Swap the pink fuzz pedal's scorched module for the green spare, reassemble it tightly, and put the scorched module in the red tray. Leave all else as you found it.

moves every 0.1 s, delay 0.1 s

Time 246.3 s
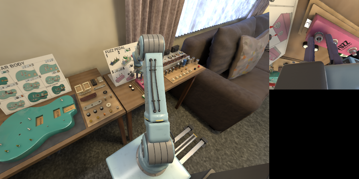C547 R508645423500600500591500459024e516548356

R504500504499558499500
R505500503500558499500e486503500
R506500502500558500500e486503500
R506500500500558500500e483503500
R505500499500558499500e482504499
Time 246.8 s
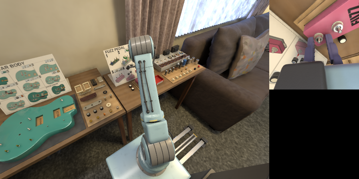C547 R511645425500600500504500400024e507550356

R506500498500558499500
R503501497500547500500
R500500496500535500477
R500500497500521500500
hold
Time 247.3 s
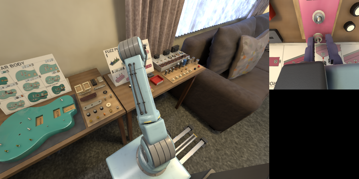C547 R512645423500600500425500434022e497551355

hold
hold
hold
hold
hold
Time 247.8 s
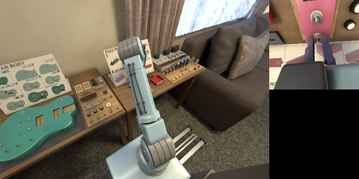C547 R512645423500600500424500435015e497552355

R500500500500488500500
R499500501500473500500
R498500501500458500500
R497500501500447500500
R496500500500443501500
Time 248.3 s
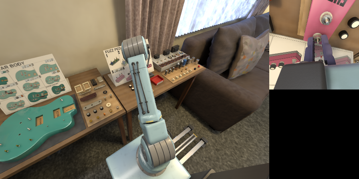C547 R511645424500600500462500407015e501550355

R496500499500441501500
R496500498500442500500
R496500497500441500500
R497500496500441501500
R498500495500441501500
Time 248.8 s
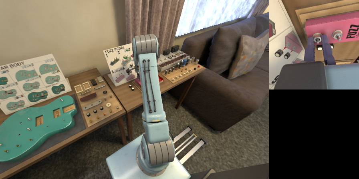C547 R509645424500600501567500426015e511548356

R498500494500442500500e522498501
R499500494500441500500
R501500494499442501500
R502500494499441500500
R503500494500442500500
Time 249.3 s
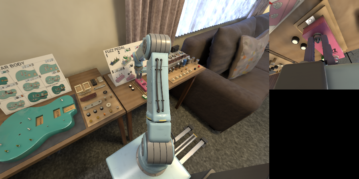C547 R509645422500600500596500528015e522548356

R503500495500445501500
R504499495499444500500
R505499496499445500500
R505499497500445501500
R505499498500446501500
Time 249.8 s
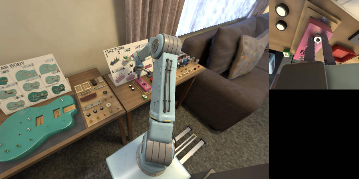C547 R510645420500600500521500598015e532549356

R505499499500447500500
R505499500500447500500
R505499501500451500500
R503499501500462500500e515506502
R503498501499474500500
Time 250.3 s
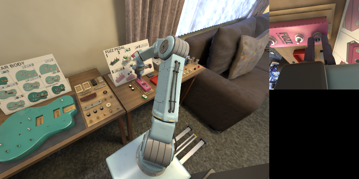C547 R512645421500600500432500574015e541551357

R502497500499488500500
R501497500500497500500
hold
R500499500
hold
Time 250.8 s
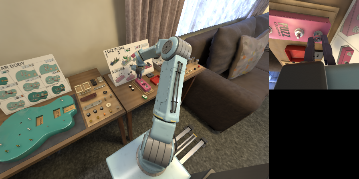C547 R512644421500600500421500561015e544553357

hold
R500493500
R500486500500501500500
R501484501500506500500
R503487503500513500500
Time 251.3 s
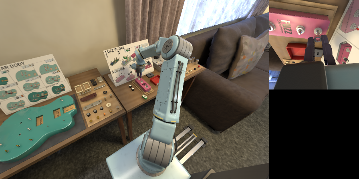C547 R512640421500600500422500562015e543551356

R506495506500526500500
R510504508500540500500
R512511511500548500500
R513514511500550499500
R513516511500551499500
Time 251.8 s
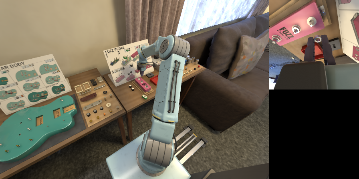C547 R517641425500600500477500597015e541550356

R513518511500550500500
R513520510500550500500
R512522510500550499500e495514511
R511524510500546499500e495515512
R510524508500538500500
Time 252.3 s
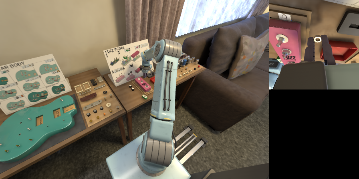C547 R524651431500600500566500575015e537556362

R506518505500522500500
R502512502500508500500
R500507500
R500502499
hold
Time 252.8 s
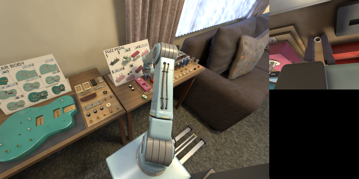C547 R526659433500600501584500554015e535561366

hold
R500501500499500500510
R500501500499500500509
R500501500500500500500
hold
R499496499
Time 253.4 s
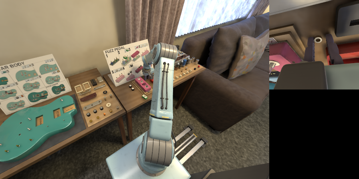C547 R526659432500600500584500554024e535562366

R499490499
R498484498500504500500
R498480498500511500500
R498481496500523500500
R497484493500537499500
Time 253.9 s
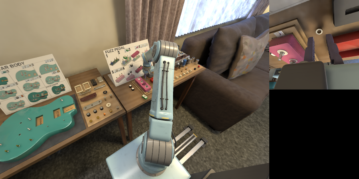C547 R526651431500600500590500543024e534557363

R495486491499547499500
R495489490499549500500
R496491490500550500500
R496492489500551499500
R495493490499551499500
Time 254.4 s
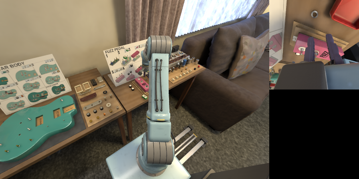C547 R523645426500600501589500455024e525550358

R496493491499551500500
R496494490500551500500e484493492
R496495490500550499500
R496496490499550500500
R496496490499550500500
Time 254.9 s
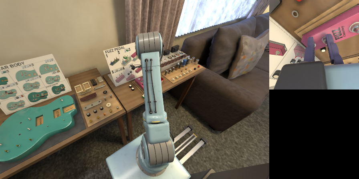C547 R521641421500600500513500401024e514545353

R496497490500550500500
R495499490500549499500
R497503491499543499500
R498507494500532500500
R499511496500520500500
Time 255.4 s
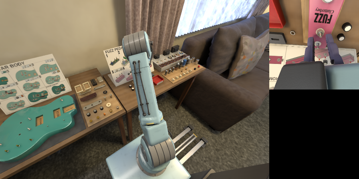C547 R519641416500600500432500427024e502544350

R499513498
R499511499500501500500
R498505498
R498500498500500500476
hold
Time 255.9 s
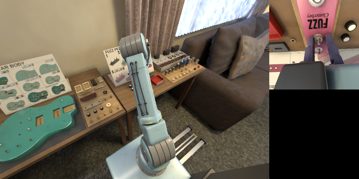C547 R518646414500600500424500435024e500546351

hold
hold
hold
hold
hold
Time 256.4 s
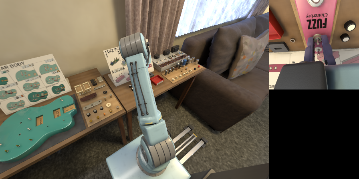C547 R518646414500600500424500435015e499546351

hold
R499500501500487500500
R498500501500473500500
R498500501500459501500e520495501
R497500501500447501500
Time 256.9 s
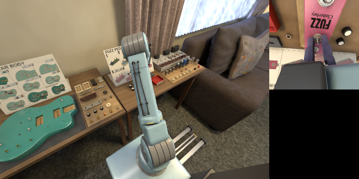C547 R517646415501600500445501417015e501546351

R496500500500443501500
R496500499499442501500
R496500498499442500500
R496500497500442500500
R497500496500441501500
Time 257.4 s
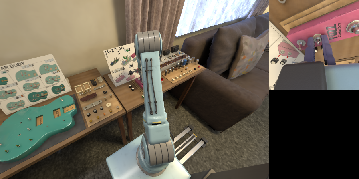C547 R515646415500600500549500413015e513544351

R497500495500441501500
R498500494500442500500
R499500493500441500500
R501500493499442500500e524500499
R502499493499443500500
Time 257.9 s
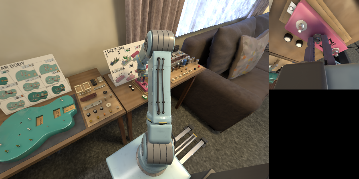C547 R514646413500600501600500506015e523543351

R503499494499441501500
R504499494499442501500
R505499495500444500500
R505499496500445500500
R506499497499445500500
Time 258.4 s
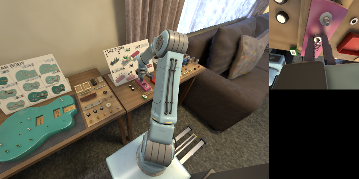C547 R515646412500600501539500592015e535544351

R506499498500445500500
R506499499500445500500
R506499500500447500500
R505499501500453500500
R504499501499463500510
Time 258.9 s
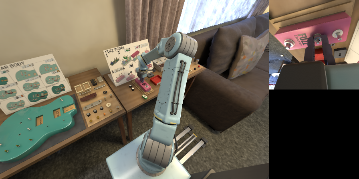C547 R517646411500600500441500581015e545546351

R503499500499477500508e512505502
R501500500500491501500
hold
hold
R500500498500508500500
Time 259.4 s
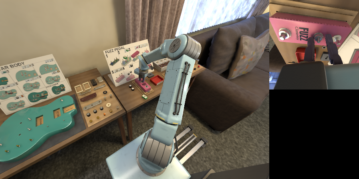C547 R518646412500600500421500561023e549549352

R501500497500520499500
R500500496500533499500
R497500497500545500500
R496500498500551500500
R495500499500553499500
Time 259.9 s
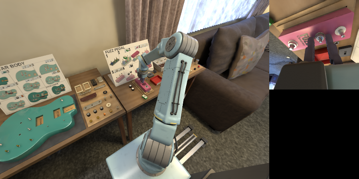C547 R517646410500600500467500595023e545546351

R495500500500553499500
R495500501500554500500
R495500502500556500500
R495500503499557499500
R496500505499557499500
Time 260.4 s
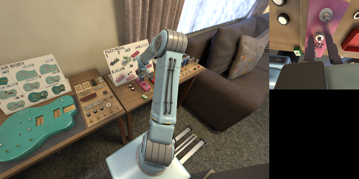C547 R514646411500600500565500576023e534543351

R497500505500558499500e482500501
R498500505500558499500
R500500506500558500500
R501500506500559500500
R502500505500558499500
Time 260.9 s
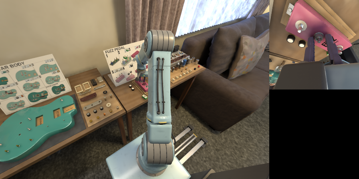C547 R514646414500600500597500474023e523543351

R503500505499558499500
R504500504499559500500
R505500502500557500500
R505500501500558499500
R506501500499559499500
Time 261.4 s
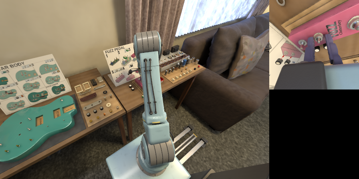C547 R516646416500600500519500402023e512544352

R506501500500558500500e485504500
R505500498500555500500e485503499
R503500496500545500500e485502498
R500500496500532499477e488501498
R500500497500516499500e494501499
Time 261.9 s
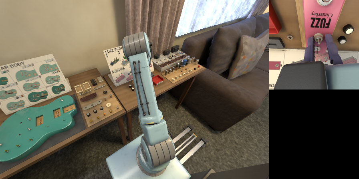C547 R518646415500600500430500429023e502546351

hold
hold
R500500500
hold
hold
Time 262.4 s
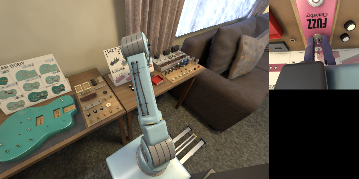C547 R518646414500600500424501435015e501546351

hold
R499500501500488501500
R499500501500473501500
R498500501500458501500
R497500501500448500500
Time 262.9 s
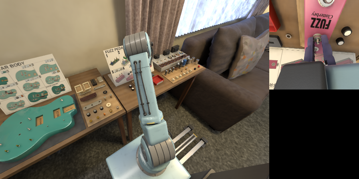C547 R517646415500600501445501417015e503545351

R496500500500442500500
R496500499499441500500
R496500498499442501500
R496500497499443501500
R496500496500442500500
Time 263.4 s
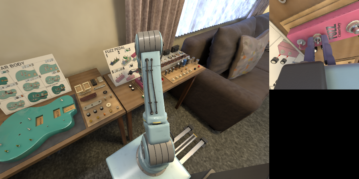C547 R515646415500600501548501412015e513543351

R497500495500441500500
R498500494499441501500
R499500493499441501500e524499500
R501500493500442500500e524499499
R502500493500443501500
